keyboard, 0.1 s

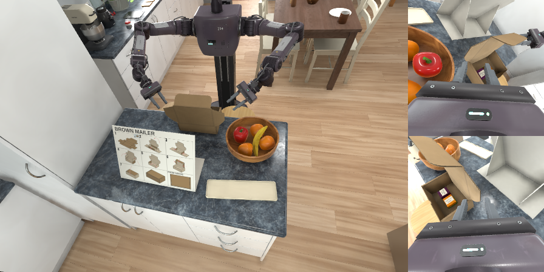R -340 795 865, 54 58 -61, -75 0 -66, 40. L 45 786 801, -82 49 -29, -52 -44 73, 40. Base. Camera 1885, -10 79 61, 99 13 0

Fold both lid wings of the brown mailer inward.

R> d1 L> a3 f2 s5 k5 e3 l3
